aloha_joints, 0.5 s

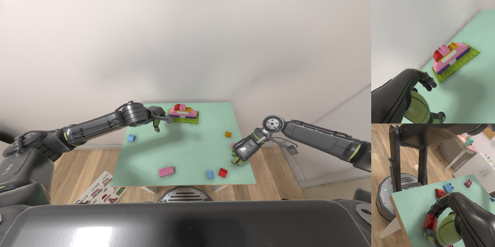R joints 48 70 -75 111 106 -70 -93, 284 -261 767, 0 -1 -100, -54 84 -1, 26, tips 15 26 124, 24 67 126, 6 68 125, -10 40 64, -21 40 58. L joints 53 44 -70 123 32 -81 63, 442 118 846, 0 0 -100, -98 18 0, 55, tips 15 -12 124, 24 -81 125, 7 -81 125, -10 -41 67, -21 -39 60. Torso joints 388. Base. Head -1 55. Camera 94 -2 1345, 57 -1 -82, -2 -100 0
[0.933, 0.767, -1.216, 2.154, 0.566, -1.408, 1.099, 0.57, 0.015, -0.012, 0.124, 0.024, -0.081, 0.125, 0.007, -0.081, 0.125, -0.010, -0.041, 0.067, -0.021, -0.039, 0.060, 0.832, 1.224, -1.316, 1.934, 1.847, -1.214, -1.631, 0.27, 0.015, 0.026, 0.124, 0.024, 0.067, 0.126, 0.006, 0.068, 0.125, -0.010, 0.040, 0.064, -0.021, 0.040, 0.058, 0.388, 0.000, 0.000, 0.000, -0.016, 0.960]

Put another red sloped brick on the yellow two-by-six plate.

[0.933, 0.767, -1.216, 2.154, 0.566, -1.407, 1.099, 0.57, 0.015, -0.011, 0.124, 0.023, -0.081, 0.125, 0.007, -0.082, 0.125, -0.010, -0.041, 0.066, -0.021, -0.039, 0.060, 0.872, 1.234, -1.273, 1.977, 1.871, -1.189, -1.461, 0.12, 0.017, 0.050, 0.117, 0.022, 0.053, 0.121, 0.006, 0.057, 0.121, -0.010, 0.040, 0.060, -0.020, 0.041, 0.054, 0.388, 0.000, 0.000, 0.000, -0.019, 0.958]
